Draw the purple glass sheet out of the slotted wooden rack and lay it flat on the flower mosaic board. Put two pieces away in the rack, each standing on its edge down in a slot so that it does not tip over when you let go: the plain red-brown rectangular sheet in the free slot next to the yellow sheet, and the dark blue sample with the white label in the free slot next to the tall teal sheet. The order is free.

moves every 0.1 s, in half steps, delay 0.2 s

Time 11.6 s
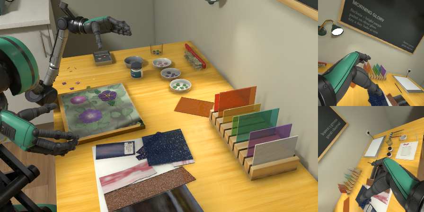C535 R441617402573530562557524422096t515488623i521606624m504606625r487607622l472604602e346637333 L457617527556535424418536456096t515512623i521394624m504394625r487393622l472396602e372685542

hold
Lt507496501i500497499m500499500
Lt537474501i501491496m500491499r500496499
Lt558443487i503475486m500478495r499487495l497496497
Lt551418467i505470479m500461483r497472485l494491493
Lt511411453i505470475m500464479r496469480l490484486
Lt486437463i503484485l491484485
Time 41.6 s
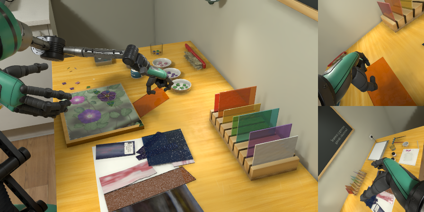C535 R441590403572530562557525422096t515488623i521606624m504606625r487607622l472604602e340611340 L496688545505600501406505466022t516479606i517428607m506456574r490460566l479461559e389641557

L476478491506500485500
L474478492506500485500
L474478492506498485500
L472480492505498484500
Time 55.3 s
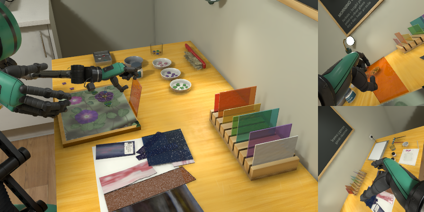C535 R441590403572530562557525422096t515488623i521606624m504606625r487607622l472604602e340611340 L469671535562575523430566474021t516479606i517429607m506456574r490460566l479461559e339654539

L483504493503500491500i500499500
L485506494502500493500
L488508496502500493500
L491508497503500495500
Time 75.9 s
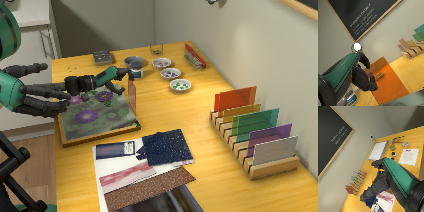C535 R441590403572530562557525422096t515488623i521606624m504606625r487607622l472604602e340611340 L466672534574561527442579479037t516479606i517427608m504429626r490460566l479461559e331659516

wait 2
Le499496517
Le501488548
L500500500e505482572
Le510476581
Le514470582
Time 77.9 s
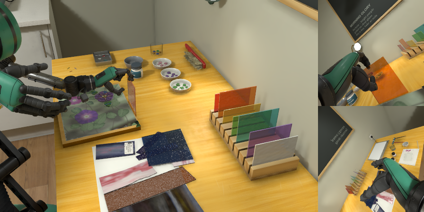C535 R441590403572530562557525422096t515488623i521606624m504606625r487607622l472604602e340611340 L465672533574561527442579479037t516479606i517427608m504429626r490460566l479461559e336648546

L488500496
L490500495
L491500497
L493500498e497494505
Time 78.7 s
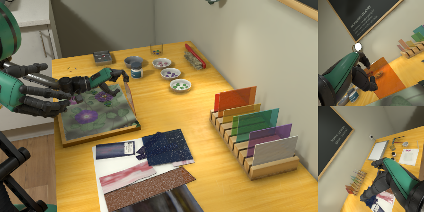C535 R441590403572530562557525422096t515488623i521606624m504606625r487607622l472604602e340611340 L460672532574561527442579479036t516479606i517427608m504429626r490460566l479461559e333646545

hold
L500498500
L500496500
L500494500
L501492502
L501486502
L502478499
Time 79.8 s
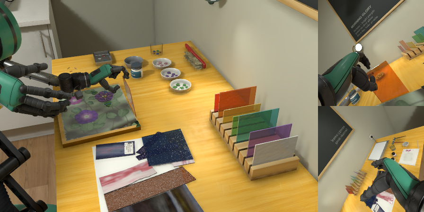C535 R441590403572530562557525422096t515488623i521606624m504606625r487607622l472604602e340611340 L461667532571564528440577478036t516479606i517427608m504429626r490460566l479461559e334645548

L509480497508488544500e576502538
L509484497508488548500e591506533
L509484497508488548500e599512520
L509484497509488547500e606514509
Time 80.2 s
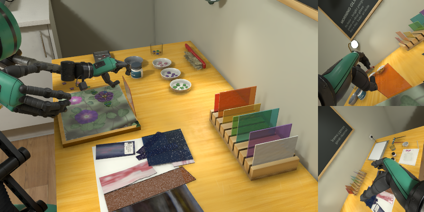C535 R441590403572530562557525422096t515488623i521606624m504606625r487607622l472604602e340611340 L462662532549579537423559476036t516479606i517427608m504429626r490460566l479461559e349646555

L509482497509488547500e613510503
L510482499507488546500e613500498
L508484499508488544500
L508486499508490537500
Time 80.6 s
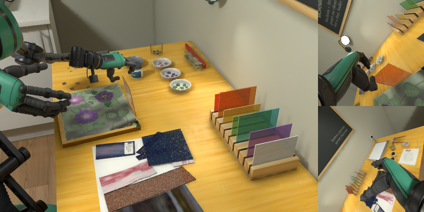C535 R441590403572530562557525422096t515488623i521606624m504606625r487607622l472604602e340611340 L463659532515588545409531472036t516479606i517427608m504429626r490460566l479461559e372647555

L504490501504492526500
L503494501503496514500
hold
L500498500
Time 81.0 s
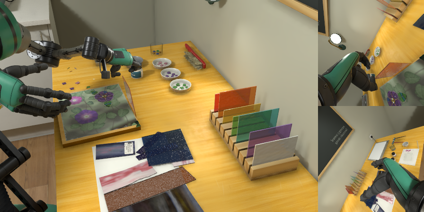C535 R441590403572530562557525422096t515488623i521606624m504606625r487607622l472604602e340611340 L464657532492587549406511466036t516479606i517427608m504429626r490460566l479461559e385645554

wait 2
Li499500500
Lt499501503i499497505m500499500
Lt500509512i499486514m501489501
Lt500522517i501474516m501477501
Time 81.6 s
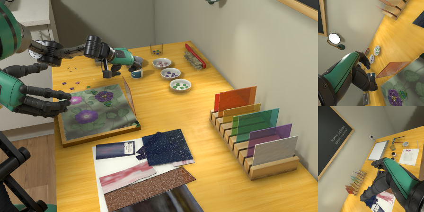C535 R441590403572530562557525422096t515488623i521606624m504606625r487607622l472604602e340611340 L464657532490586550406509466037t516479607i517427609m504429626r490460566l479461559e386645554

Lt500527513i503473509m501471500
Lt499524505i504484503m502479500
Li506493500m502485498
Li504498500
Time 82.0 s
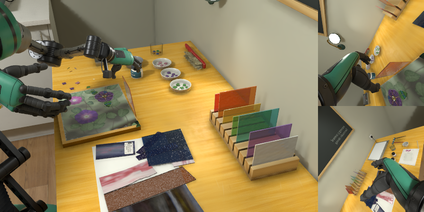C535 R441590403572530562557525422096t515488623i521606624m504606625r487607622l472604602e340611340 L464657532490586550406509466093t515507624i520396624m505401627r490460566l479461559e386645554

Lm501496499
Lt500494501i501503501m500503500
L500502500t500488501i500506500m500509500
L500504500t500485501i500511500m500512500
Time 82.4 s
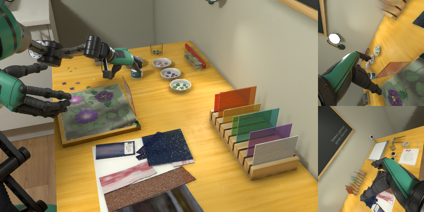C535 R441590403572530562557525422096t515488623i521606624m504606625r487607622l472604602e340611340 L464657532490586550406509466096t515511623i523397625m506394625r490460566l479461559e386645554

L500510500499500503500t500488500i500510500m500512500
L500516500t500489500i500510500m500512500
L500522500t500487500i500512500m500512500
L498524501t500486500i500511500m500512500
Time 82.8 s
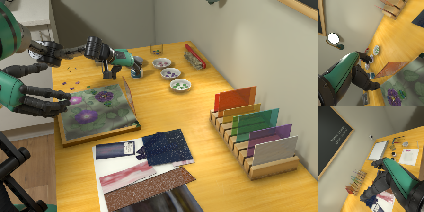C535 R441590403572530562557525422096t515488623i521606624m504606625r487607622l472604602e340611340 L464659532490586549406508466070t515494624i524409626m506409625r490460566l479461559e385646554

L500524500t500488500i500511500m500512500
L500524500t500490500i500512500m500512500
L500524500t500491500i500512500m500512500
L500524500499500503500t500495500i500509500
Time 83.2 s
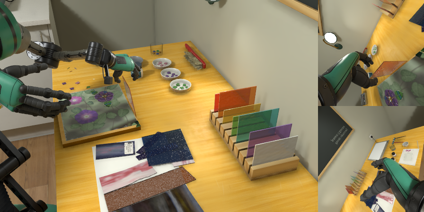C535 R441590403572530562557525422096t515488623i521606624m504606625r487607622l472604602e340611340 L464663532489586549406508466043t515480625i523422626m506423625r490460566l479461559e384646554

L500522500t501493498i500504499m500504499r500500499l500500499
L500522500t500499500i500503500m500502500r499500500l501500500
L500522500t500499500i500502500r499500500
L500520500t501490497i499507498m500506498r500500499l500500499e497498503
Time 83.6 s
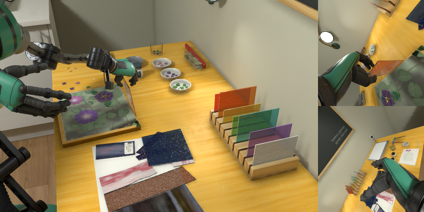C535 R441590403572530562557525422096t515488623i521606624m504606625r487607622l472604602e340611340 L464669532488586549406507466024t515471624i523433625m506433625r490460566l479461559e382648553

L500512500t500499500i500502500m500502500r501500500l500500501
L500506500t500496499i500503499m500502499l501500500
Lt500492498i500505499m500504499r500500498l500500498
Lt500502500i500499500m500500501r500500501l501500500
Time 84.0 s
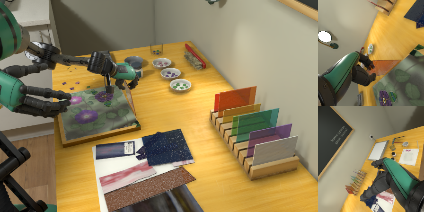C535 R441590403572530562557525422096t515488623i521606624m504606625r487607622l472604602e340611340 L464672532488586549406507466016t516468623i523437625m506436624r490460565l479461559e381647554

Lt500497500i500501500m500502500r500500499l500500499
Lt499507502i501496501m500497501r500500502l500500502
Lt500503502i501500501m500501501l500500501
Lt500500501i500502501m500503501
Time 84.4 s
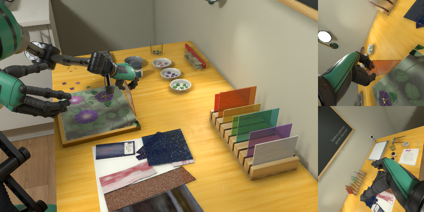C535 R441590403572530562557525422096t515488623i521606624m504606625r487607622l472604602e340611340 L464673532489586549406507466013t515466623i523438624m506438625r490460565l479461558e381648554

Lt500497500
Lt500495500i500505500m500506500
Li500505500m500505500
Lt500497501i500505500m500506500
Lt500496500i500506500m500506500
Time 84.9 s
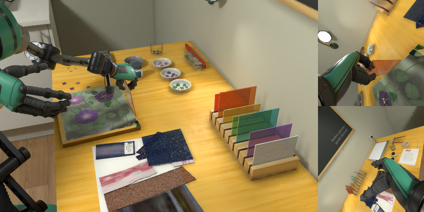C535 R441590403572530562557525422096t515488623i521606624m504606625r487607622l472604602e340611340 L464673532488586549406507466008t515465624i524441626m506442626r490460566l479461560e381648554

Lt500495500i500506500m500505500
hold
Lt501488496i499505498m500505497r500500499l500500499
Lt502476490i497509495m499510494r500500497l500500497
